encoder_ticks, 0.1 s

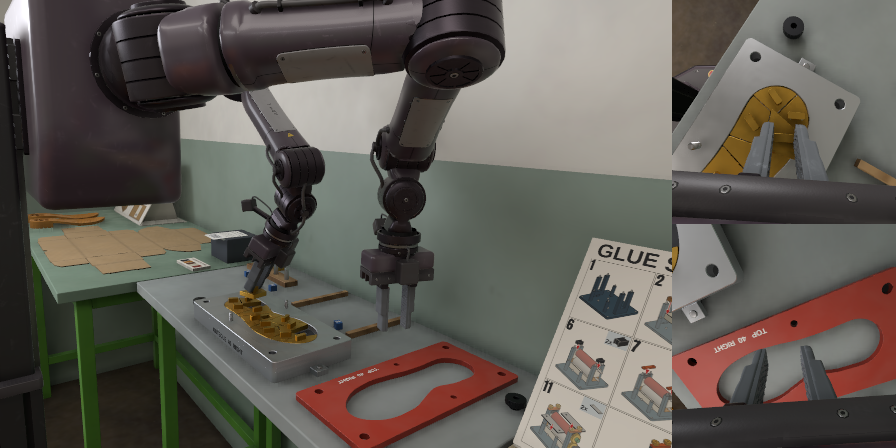R joints 101 52 -123 110 -65 -2 75, 429 -246 94, 0 0 -100, 95 -32 0, 31. L joints 100 -4 -128 96 -75 20 117, 350 87 82, -19 43 -88, 91 41 0, 19. Torso joints 823. Base. Camera -118 -775 399, 61 77 -19, 79 -61 3
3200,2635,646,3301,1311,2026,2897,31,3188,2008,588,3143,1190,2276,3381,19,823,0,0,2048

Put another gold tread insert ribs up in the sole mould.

3200,2635,646,3301,1311,2026,2897,31,3184,2006,585,3139,1192,2274,3380,0,823,0,0,2048
